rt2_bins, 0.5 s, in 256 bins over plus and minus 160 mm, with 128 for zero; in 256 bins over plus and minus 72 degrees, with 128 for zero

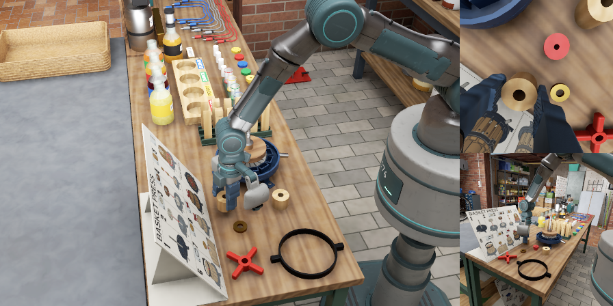R 620 10 52, 1 0 -100, -51 86 0, 49. Camera 700 940 1034, -7 -76 -65, -100 9 -1

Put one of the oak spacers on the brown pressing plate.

0 109 88 216 128 128 128 157
